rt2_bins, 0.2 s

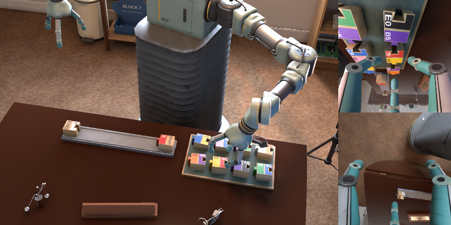R 411 -320 268, 0 0 -100, 0 100 0, 142, tips 0 -82 147, 71 41 147, -71 41 147. L 504 437 88, 16 -37 -91, 61 76 -20, 66, tips 0 41 147, 35 -20 147, -35 -20 147. Base. Camera 1451 795 1238, -62 -38 -69, -52 85 0

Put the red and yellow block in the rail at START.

0 128 128 128 128 128 128 0 128 128 128 128 128 128 128 128 128 129 124 124 128 128 128 135 128 128 128 128 128 128 128 128 128 128 128 128
